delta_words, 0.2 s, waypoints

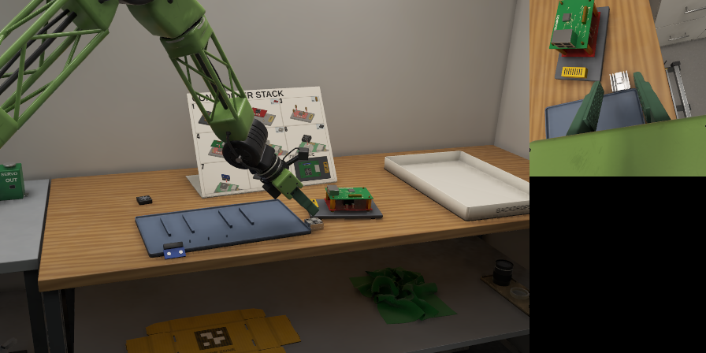R 119 526 1270, 65 73 24, 35 -1 -94, 50. Base. Camera 1402, 1 33 94, 100 -2 0

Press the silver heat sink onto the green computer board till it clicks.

R right 1 down 2 tipaway 0 B500500500
